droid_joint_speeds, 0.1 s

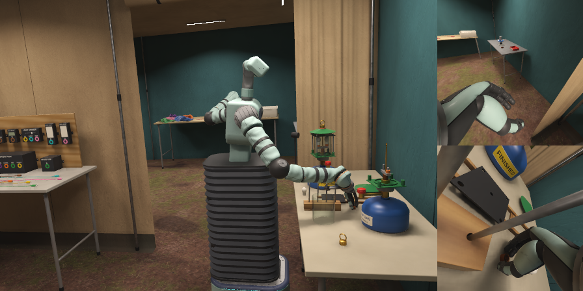R joints 32 38 -31 74 81 -56 -41, 540 -237 14, 20 -10 -97, 45 89 0, 20, tips 13 23 105, 18 56 105, 3 55 106. L joints -67 23 93 115 124 -86 74, -3 622 387, 65 -19 -74, -8 -98 19, 30, tips 13 -18 104, 18 -61 105, 3 -60 105. Torso joints 261. Base. Camera 244 -1858 638, -20 96 -18, 98 19 -7

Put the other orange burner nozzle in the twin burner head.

[0.00, 0.00, 0.00, 0.00, 0.00, 0.00, 0.00, 0.86, 0.000, 0.013, 0.000, 0.000, -0.017, 0.001, 0.000, -0.026, 0.001, 0.00, 0.00, 0.00, 0.00, 0.00, 0.00, 0.00, 0.62, 0.000, 0.000, 0.000, 0.000, 0.000, 0.000, 0.000, 0.000, 0.000, 0.000, 0.000, 0.000, 0.00]
